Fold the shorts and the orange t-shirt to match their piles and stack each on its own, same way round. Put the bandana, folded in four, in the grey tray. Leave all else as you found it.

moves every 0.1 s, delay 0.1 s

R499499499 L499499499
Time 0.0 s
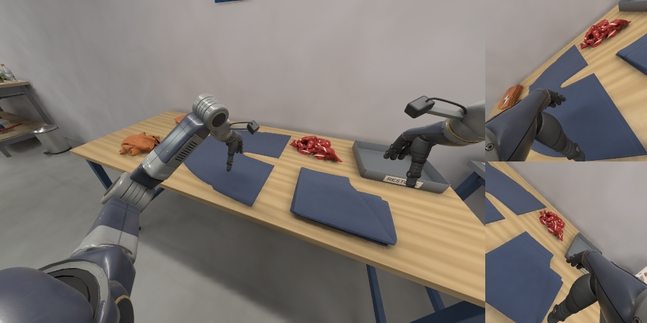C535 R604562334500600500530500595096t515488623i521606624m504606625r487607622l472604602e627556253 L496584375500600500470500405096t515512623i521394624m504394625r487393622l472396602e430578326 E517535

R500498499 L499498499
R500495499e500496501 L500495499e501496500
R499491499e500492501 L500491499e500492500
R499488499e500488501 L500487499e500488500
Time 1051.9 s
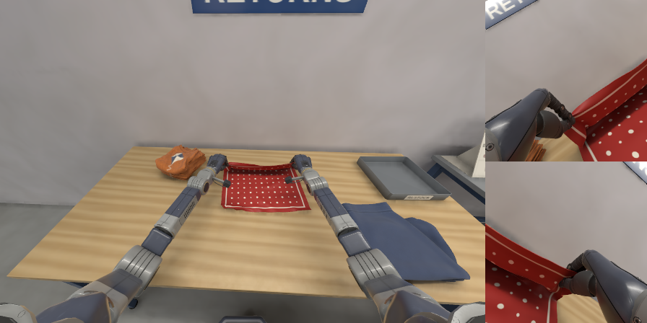C540 R571643414496574567497433574000t517545625i526551626m506546625r490543556l478541551e585618283 L482640409524573564481568429000t513457624i523457623m508446627r490457556l478458551e435621286 E500540

R499513494501499500500 L500515489503500499500
R500509493 L501512487502500499500
R500508491501500500500 L501509486502500499500
R500506488 L500508484
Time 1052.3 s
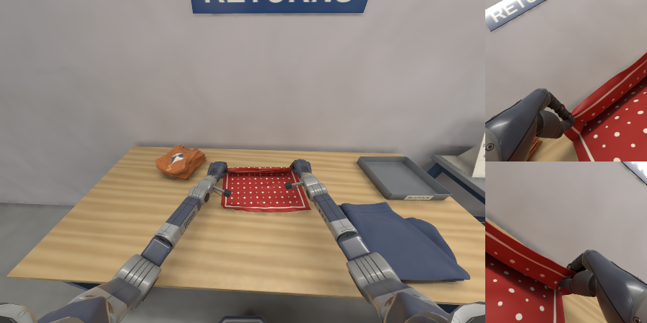C540 R571648412495573568497432573000t517545625i526551626m506546625r490543556l478541551e585620281 L482647404524570567481571432000t513457624i523457623m508446627r490457556l478458551e435625281 E500540

R500505485 L500507482501500500500
R500503482 L501506479502500500500
R501503479501500500500 L501505478502500499500
R501503478 L501505477
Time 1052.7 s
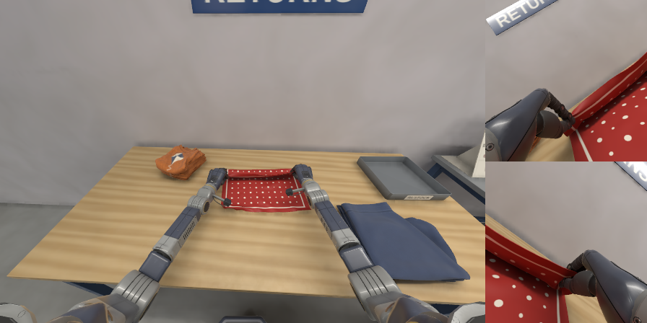C540 R571651405496573569497431573000t517545625i526551626m506546625r490543556l478541551e584624275 L482650397524569569482573434000t513457624i523457623m508446627r490457556l478458551e436629273 E500540

R500503478 L500505477501500500500
R500502479 L500504478502500500500
R501502480 L501503479
R501502481501500500500 L501503480
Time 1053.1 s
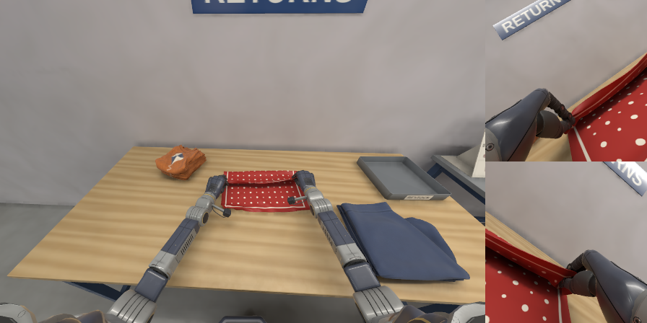C540 R572652396496572569497431572000t517545625i526551626m506546625r490543556l478541551e585628266 L483652387525567570482574435000t513457624i523457623m508446627r490457556l478458551e436633264 E500540

R500502480 L500503480
R500501480 L500502479501500499500
R501501480 L500502479
R501501479 L500502479
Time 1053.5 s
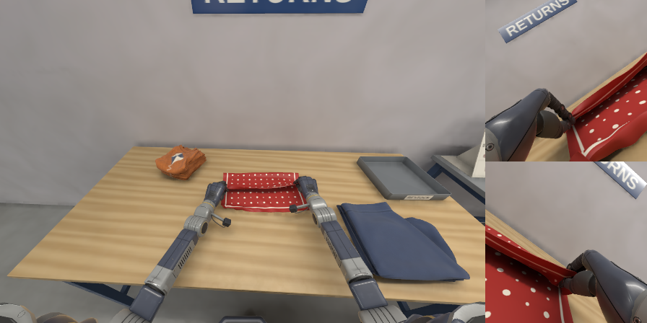C540 R572653388496571570497430571000t517545625i526551626m506546625r490543556l478541551e585631258 L483653379525566571483575436000t513457624i523457623m508446627r490457556l478458551e437635255 E500540

R501501479501499500500 L501501480
R500501479 L501501479
R500501480 L500501479
R500500483500500500500 L499500483501500500500t505479491m497514492
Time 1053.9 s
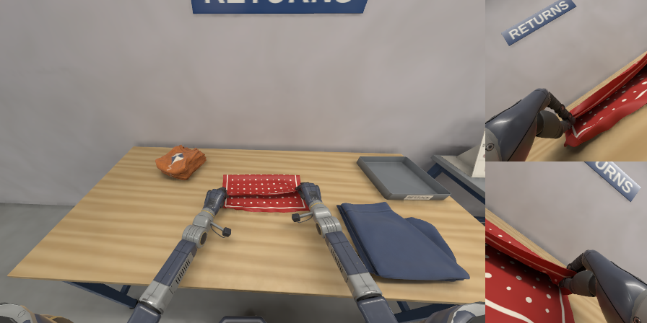C540 R572654379495571571497429571000t517545625i526551626m506546625r490543556l478541551e586631249 L483654370525566571483575436000t513457624i523457623m508446627r490457556l478458551e437636246 E500540

R500499487 L500500488t505475488i496507496m497516491
R500499493 Lt505477490
L500500497t505482493i498504498m500513494
hold
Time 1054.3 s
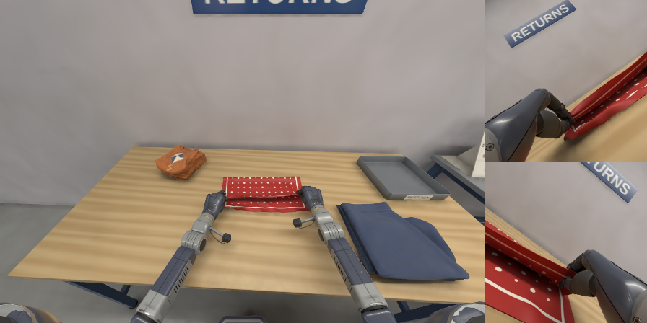C540 R573654375496571571497429571000t517545625i526551626m506546625r490543556l478541551e586632244 L484654367525565571483576437000t511456624i522457623m505446627r490457556l478458551e438637242 E500540

Li498505498
L499499499m498513493
hold
hold
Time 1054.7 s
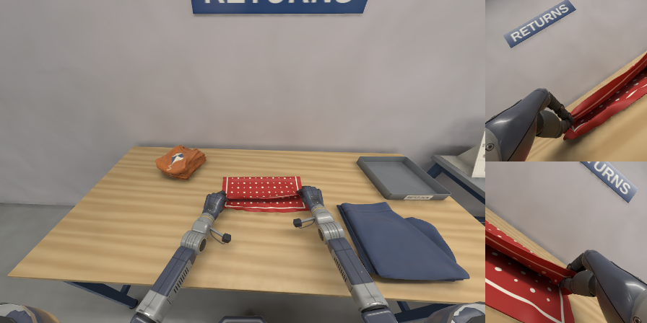C540 R573654375495571570497429571000t517545625i526551626m506546625r490543556l478541551e586632244 L484654366525565571483576437000t512456624i522457623m506446627r490457556l478458551e438637241 E500540

hold
hold
R500499497 L499499497
R500500494 L499499495
R499500492 L500500492
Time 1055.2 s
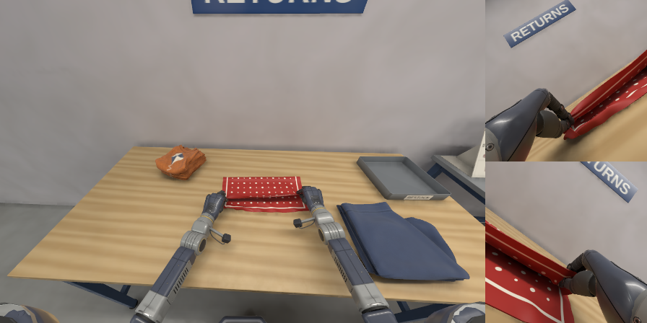C540 R573654374496571571497429571000t517545625i526551626m506546625r490543556l478541551e586632243 L484654366525566571483575437000t511456624i522457623m505446627r490457556l478458551e438637241 E500540

R500499490 L500500490
R500499489 L500500490
R500500489 L500500490
R500500489 L500499490
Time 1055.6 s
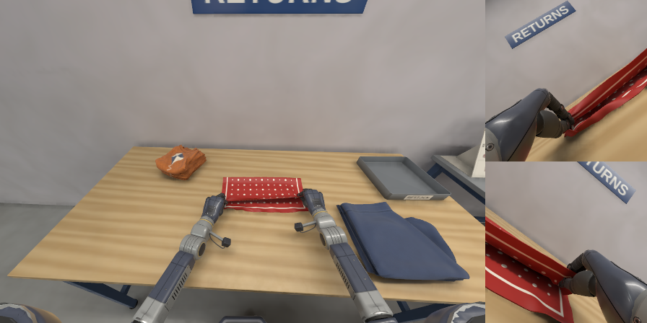C540 R573654371496571571497429571000t517545625i526551626m506546625r490543556l478541551e586632240 L484654362525565571483576437000t511456624i522457623m505446627r490457556l478458551e438636238 E500540

R500499489 L500500490
R500500491 L500500491
R500500494 L500499493
hold
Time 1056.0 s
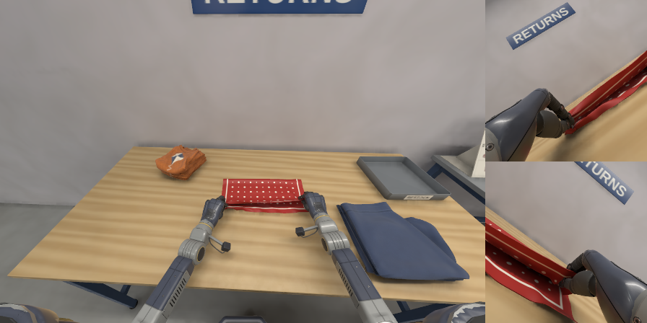C540 R573654367495571571497429571000t517545625i526551626m506546625r490543556l478541551e586631236 L484654359525565571483576437000t511456624i522457623m505446627r490457556l478458551e438636235 E500540

R500499498
hold
hold
hold
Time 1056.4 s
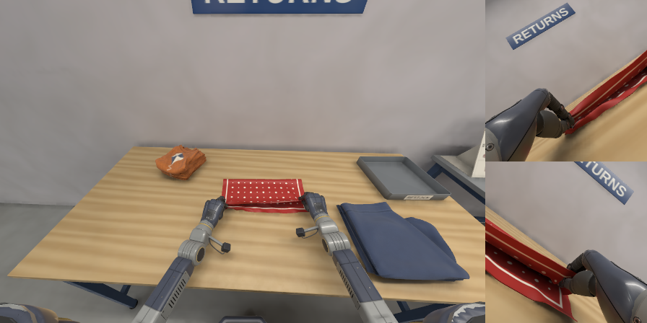C540 R573654366496571571497429571000t517545625i526551626m506546625r490543556l478541551e586631235 L484654359525565571483576437000t511456624i522457623m505446627r490457556l478458551e437636234 E500540

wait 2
L500500499
Rt504540477i491478489m498484489 Lt506484493i499504498m500512494l500500501
Rt501522489i495489495m499495495r500499502l501499502 L500499499499500500500t505494497i501496501m501504496r500502502l501501503
R500498500499500500500t499497498i498505499m500511499r500498507l501498505 L500498499t504508500i503485503m501494498r500502506l501503504
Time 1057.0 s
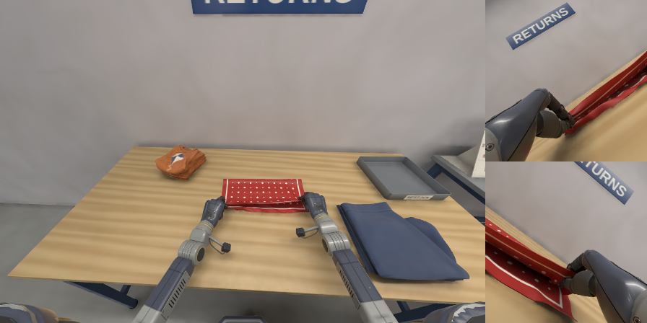C540 R573654366495571570497429571000t517545625i526551626m506546625r490543556l478541551e586631235 L484654359525566571482575437000t511457624i522457623m505446627r490457556l478458551e437636234 E500540

Rt498483500i499513500m501518501r500498506l501498508 L500497499t504515501i502479503m501489499l501502507
R499498500t498481500i500516500m501519502 L500497499500500500500t504517501i503482501m501490499r500501504
R499498499499500500500t498484500i499510499r500500502 L500498499499500500500t501510501i500490500m500494500r500500502
R500497499t500495500i499502499m500503500r500500502 L500498500t500503500m500499500r500500502l500500502
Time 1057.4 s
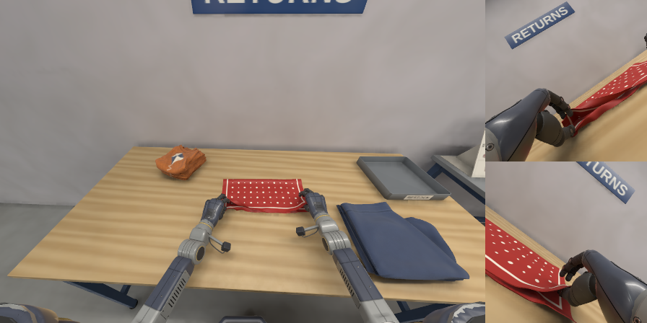C540 R573654367495572570497430572021t515530624i525566626m506565625r490541562l479539559e586631236 L484654359525566570482575436020t516471624i524437626m506435625r490459562l479461558e438636234 E500540

R500497500r500500502l500500501 L500498500499500501500r500500502
R500498500499500500500t500501500r500500502 L501498499r500500502
Rt500501500m500499500 L500498499r500500502
R499498499r500499501 L500498499499500500500
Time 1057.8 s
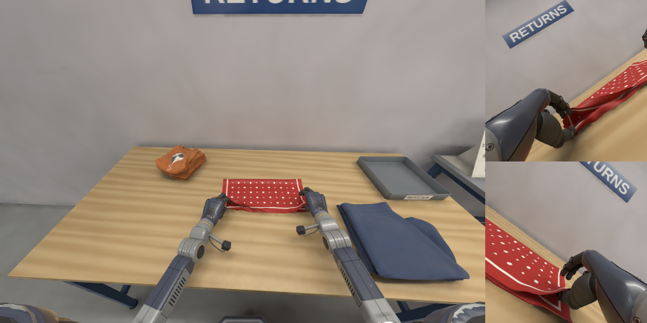C540 R573653367496573568497432573023t515528624i523566625m506566625r490541565l479539560e587631236 L484653359525568569481574435022t515472624i524435626m506435625r490459565l478461560e438636234 E500540

Rr500499501
hold
hold
R502499496499500500500 L498500495499501500500
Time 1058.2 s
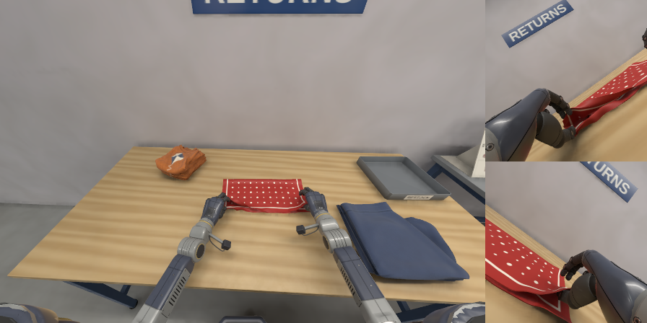C540 R573653367496573568497432573023t515528624i523566625m506565625r490540566l479539560e587631236 L484653359525568569481573434022t515472624i524435626m506435625r490459566l479461560e439636234 E500540

R505499493498500500500 L496499492498501501500
R508498489496501500500 L492498490496500501500
R510497486494501500500e511493491 L488498487495500502500e476493496
R511497484494501500500e513497490 L486499485494500502500e468496498
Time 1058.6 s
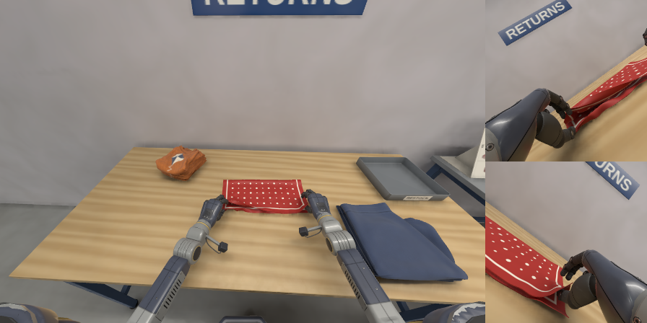C540 R575654363496576565497435576022t515528624i523566625m506565625r490540566l479539560e589630234 L482655356525571565480570431022t515472624i524435626m506435625r490459566l479461560e435636233 E500540

R510497485493502500500e513497491 L484496486493500502500e464494501
R509491485492502499500e510492492 L484491490493501502500
R509489485491503499500e508494494 L485491491493503503500
R509486486491504499500 L486486492492503504500
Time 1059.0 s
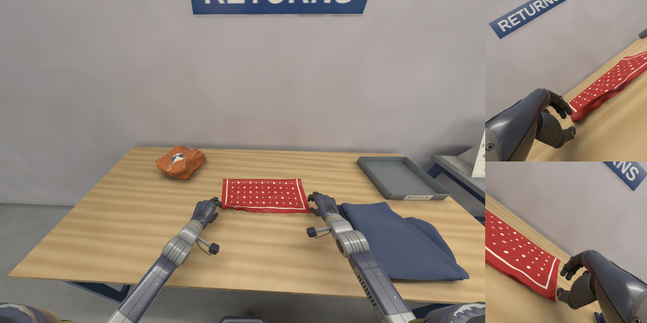C540 R580651357498583556499444583022t515528624i523566625m506565625r490540566l479539560e594626230 L476652351523579557476562425022t515472624i524435626m506435625r490459566l479461560e421631234 E500540

R508483488491504499500 L487483494492503504500
R505481492492503500500 L491482496492503503500
R502481496492503500500 L496483498492503503500
R501482499492503500500 L499483500493504504500e478480526
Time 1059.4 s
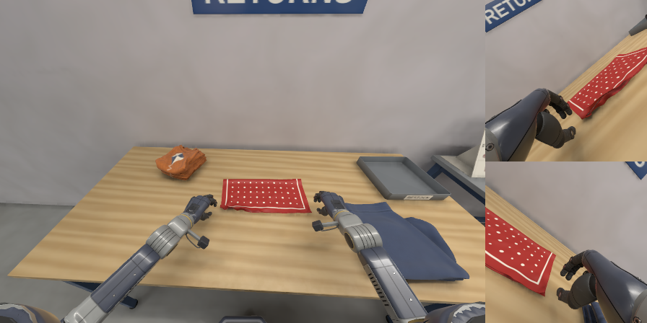C540 R583644352502589545504455589022t515528624i523566625m506565625r490540566l479539560e597624230 L471645348521586546469550419022t515472624i524435626m506435625r490459566l479461560e404622241 E500540

R500482500493503500500 L500482501494506504500e479477528
R499482501494503501500 L500482502494506504500e479473530
R499482501494503501500 L501481502494506504500e480469532
R499481501494503500500 L501480503494505504500e483466533
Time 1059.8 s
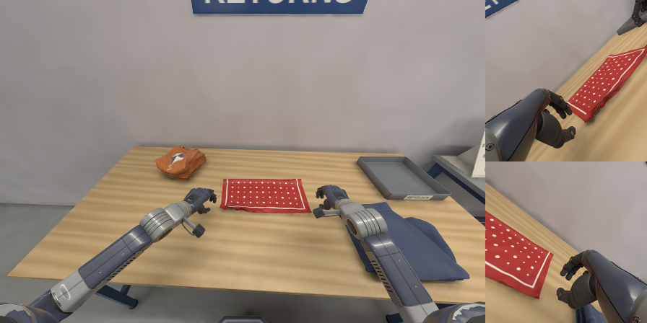C540 R583636352502594535508465593022t515528624i523566625m506565625r490540566l479539560e601623237 L471638349519592535460540418022t515472624i524435626m506435625r490459566l479461560e395611253 E500540

R498480502494503500500 L501479505494505504500e486464533
R496480503494502501500 L502478507494506504500
R496480504494502501500 L502478508494506504500
R496483504494502500500 L502480507495505504500
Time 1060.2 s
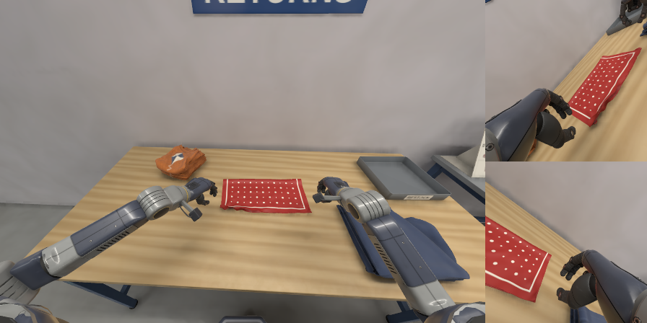C540 R582628353503596526512474596022t515528624i523566625m506565625r490540566l479539560e607618247 L471629351516596525450529418022t515472624i524435626m506435625r490459566l479461560e388595268 E500540

R496486503496502500500 L501484506497503503500
R497491501498502500500 L501490503498502501500
hold
hold
